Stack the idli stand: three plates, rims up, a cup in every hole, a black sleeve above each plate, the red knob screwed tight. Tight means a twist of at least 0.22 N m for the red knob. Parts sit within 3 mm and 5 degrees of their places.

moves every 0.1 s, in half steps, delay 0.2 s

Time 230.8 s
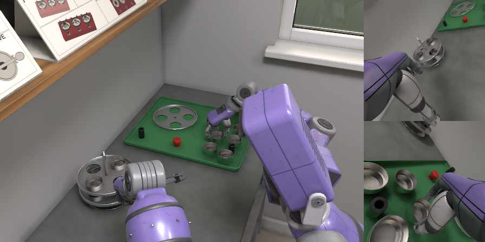C534 R531728558498599513401500483031t515514624i515577625m506543568r490541560e616700522 L469681418500600500550500414066t515508624i515398625m506456574r490460566e505665334

R487432490500498500500t501512499i501487498m500500497r500501497
R474424477500496500500e472480519
R451442456500492500500e463486522
R430468437500488500500t502513499i501488498m500501498r499501499
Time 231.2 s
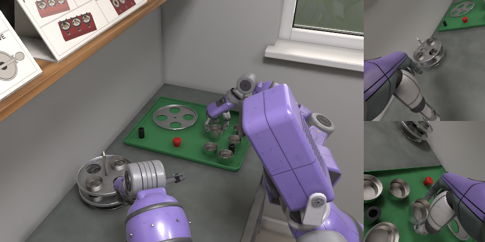C534 R529715556497599513402500482031t514514624i515577626m506543565r490541557e612696525 L469681418500600500550500414066t515508624i515398625m506456574r490460566e505665334

R420482427500484500500
R418488426500484500500
R420490424500484500500
R420490427500486500500
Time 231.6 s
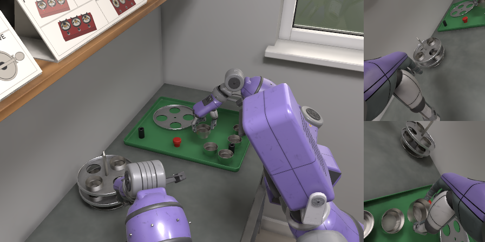C534 R513710541496599513404500472031t515514624i515577626m506544563r489542556e602692529 L469681418500600500550500414066t515508624i515398625m506456574r490460566e505665334

R420488427500486500500e428482517
R418488426499486502500
R418488426499484502500
R420488427500484500500
